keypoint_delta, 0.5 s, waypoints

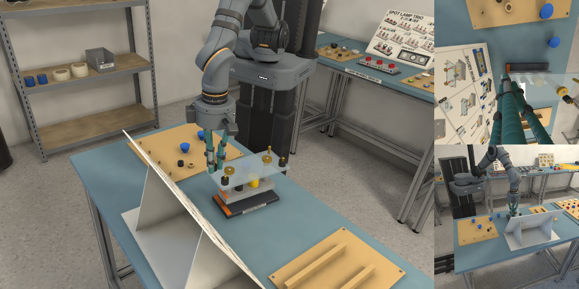R 0 546 753, 0 100 0, 33 0 94, 19. Base. Camera 678, 1 54 84, 100 -2 0

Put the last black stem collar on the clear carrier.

R500498500495500489505500511 B500500500
